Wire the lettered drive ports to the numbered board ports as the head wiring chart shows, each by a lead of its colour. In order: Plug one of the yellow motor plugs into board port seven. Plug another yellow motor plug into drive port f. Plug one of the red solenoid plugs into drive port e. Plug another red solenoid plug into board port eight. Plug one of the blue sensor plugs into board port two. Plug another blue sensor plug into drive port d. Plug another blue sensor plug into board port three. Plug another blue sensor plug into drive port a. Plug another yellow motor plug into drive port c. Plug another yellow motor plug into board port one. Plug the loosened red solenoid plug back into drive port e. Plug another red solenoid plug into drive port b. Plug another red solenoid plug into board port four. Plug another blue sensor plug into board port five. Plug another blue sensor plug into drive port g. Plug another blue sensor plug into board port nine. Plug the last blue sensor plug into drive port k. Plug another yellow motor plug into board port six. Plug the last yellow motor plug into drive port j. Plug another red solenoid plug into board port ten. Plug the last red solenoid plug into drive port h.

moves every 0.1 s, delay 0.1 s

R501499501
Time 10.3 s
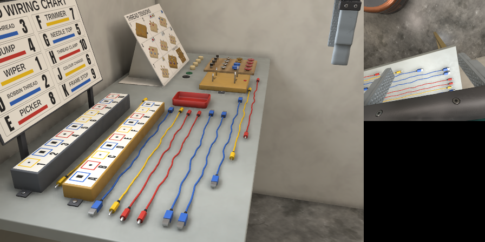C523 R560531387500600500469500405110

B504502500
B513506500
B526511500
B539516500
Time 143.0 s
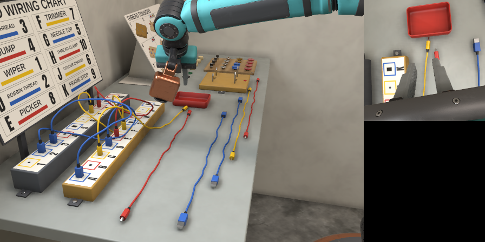C523 R499583511507587549599499488028

hold
R500499499
hold
hold
R501499499
R501499499
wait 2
R502505502500500500493
R503512505
R504519509500501501500
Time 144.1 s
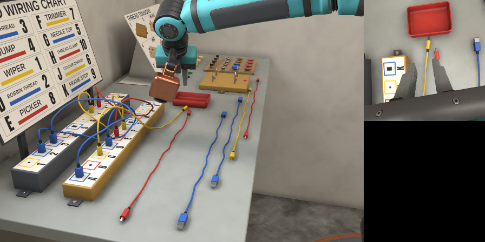C523 R500584511507587549599499488021

R505522513500502501500
R507525517500504502500
R507527520500506503500
R508527522500509504500
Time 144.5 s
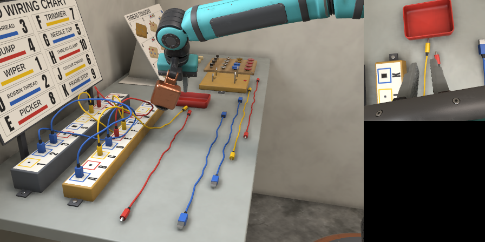C523 R501592516507587549599501485021

R508527523500510505500
R506526520500509504500
R505525516500507503500
R503523509500504502500
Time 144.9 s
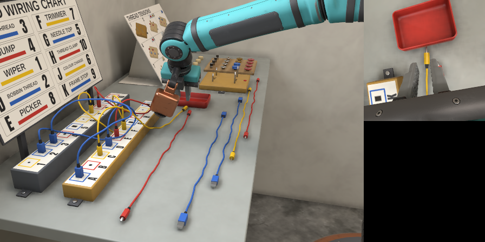C523 R503600523508587548597505475021

R502520505
R502515501
R501512500
R501507499
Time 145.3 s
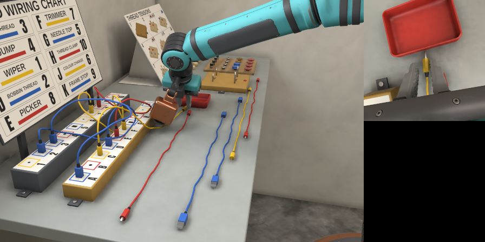C523 R504608525508587548596507472021

hold
hold
R501499500500500500479
hold
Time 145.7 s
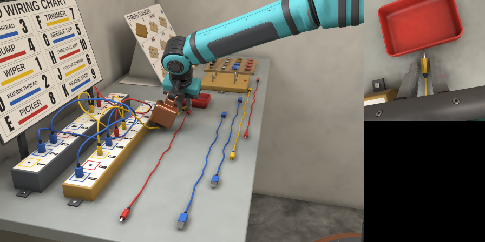C523 R504610525508587548596507472021

hold
hold
hold
hold
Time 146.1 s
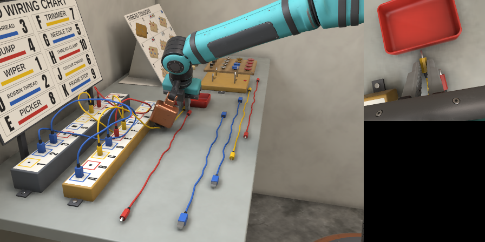C523 R504610525508587548596507472011

hold
R500489499
R499477497499501501500
R494463489496504501500
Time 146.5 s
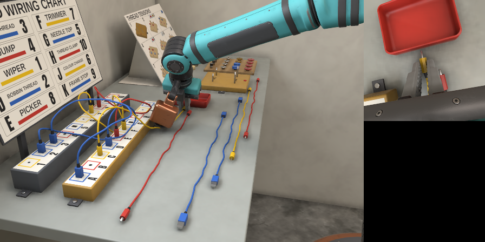C523 R504609526508587548596507472011

R488455479492509502500
R477451463487516505500
R469450450482522507500
R462453439479526510500
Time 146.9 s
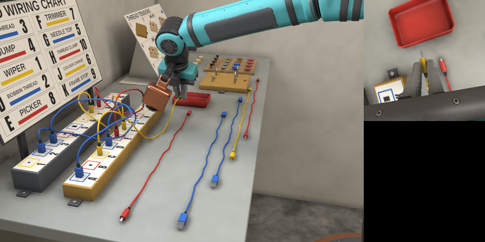C523 R499594518510592538591507460011

R459457433477529513500
R456462429476530516500
R455464427477531519500
R453468425478531522500
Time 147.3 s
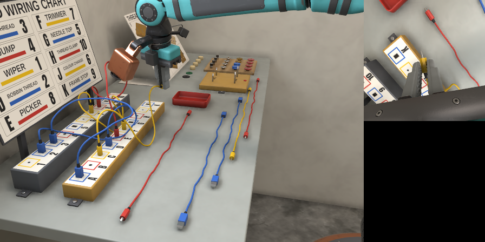C523 R484580496503599511572506430011

R452470425480531524500
R451474424482530526500
R450477425484530528500
R449482425487529530500
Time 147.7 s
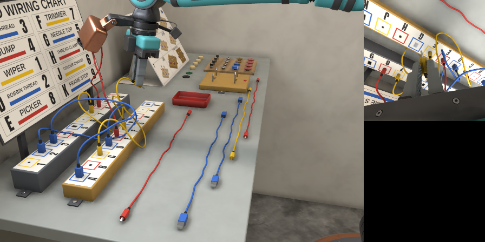C523 R468571472476597494541504409011

R448486427489528531500
R448492428492527532500
R448498432494525531500
R453504440497521528500
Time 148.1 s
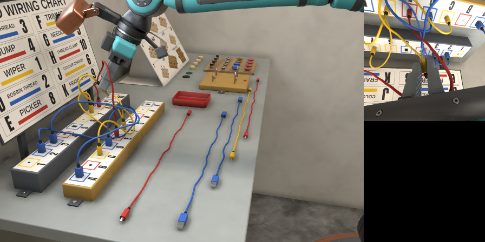C523 R450567448443582498508502400011

R459507449499517525500
R464507454499514522500
R468508458500512519500
R469518465501510515500
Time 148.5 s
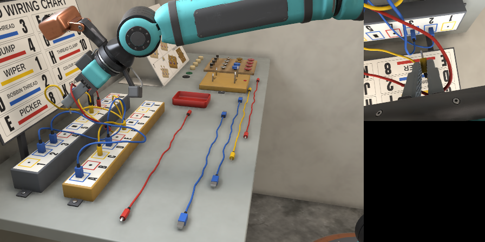C523 R436570434425566509488501401011

R470524472501508513500
R472527476501506512500
R473532480501505511500
R476535484501503508500
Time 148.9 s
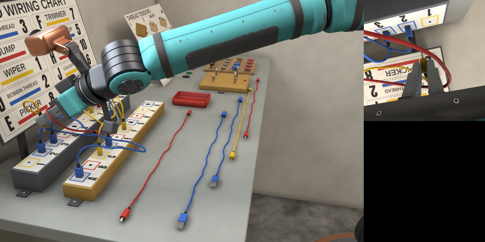C523 R425578424417552520477499403011

R481533491501502505500
R488525496
hold
R499506500
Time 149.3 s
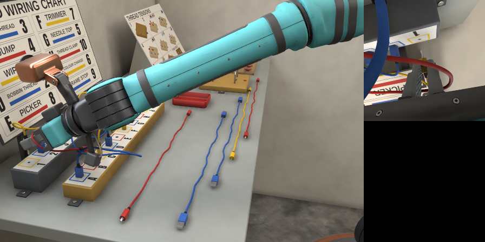C523 R418589421414547522474499403011

R501501500
hold
hold
hold
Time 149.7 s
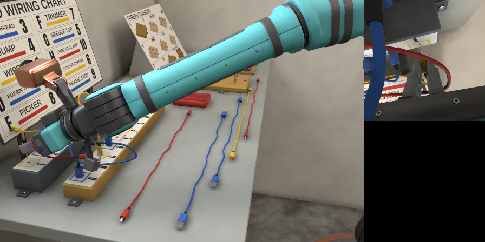C523 R418590421414546522474499403011

hold
hold
hold
hold
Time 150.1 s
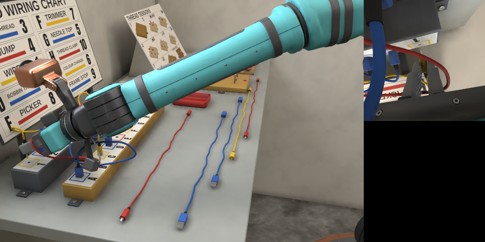C523 R418590421414546522474499403011

R502501500501500500500
R503504500
R502506500
R502507500
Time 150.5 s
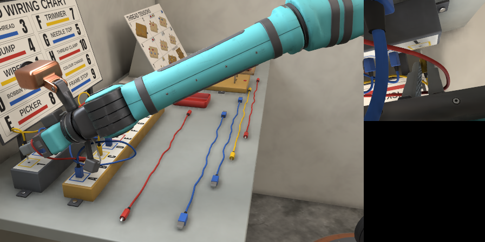C523 R418591421414546522474499403011

R502507500
R502508500
R501508500
R501510500
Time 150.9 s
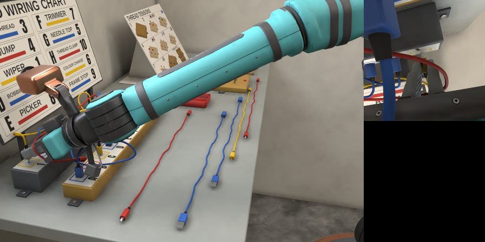C523 R418593420414546523474500403011

R501511500500500499500
R501511500
R501511500
hold
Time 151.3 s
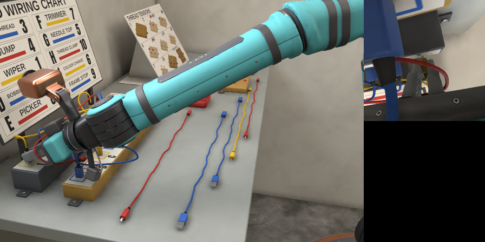C523 R418595420414545523474500403011

R501502501
R501498500
R501497500
hold
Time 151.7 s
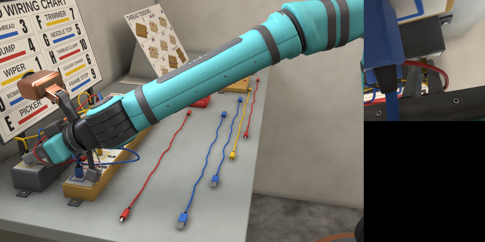C523 R418596420415547523474500403011

hold
hold
hold
hold
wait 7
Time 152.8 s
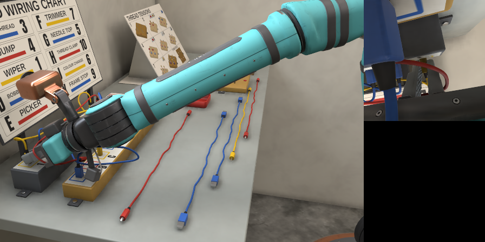C523 R418596420415547523474500403011

hold
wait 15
R501497500500500500513
hold
hold
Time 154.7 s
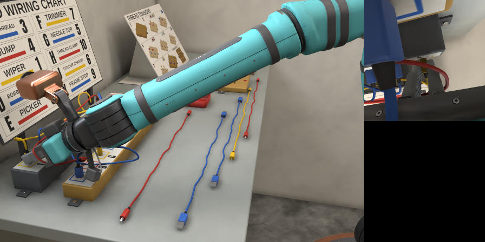C523 R418595420415547523474500403020

hold
hold
R507495499
R515490497500499500500
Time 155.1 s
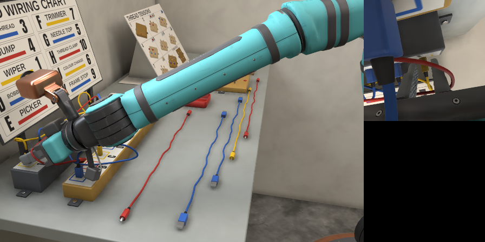C523 R418595420415547523474500403023

R527481494500498498500
R536474492499498494500
R539472493498497490500
R537473494497496487500
